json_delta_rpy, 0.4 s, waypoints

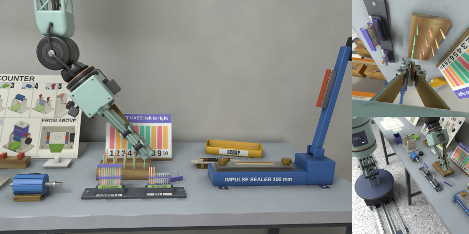R 692 459 82, 64 0 -77, 1 100 1, 3. Camera 698 -339 332, 10 98 -19, 100 -9 3

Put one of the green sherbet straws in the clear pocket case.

{"arm": {"position": {"x": 0.0, "y": -0.1, "z": 8.4}, "rotation": {"roll": -0.2, "pitch": -0.2, "yaw": -0.3}}}
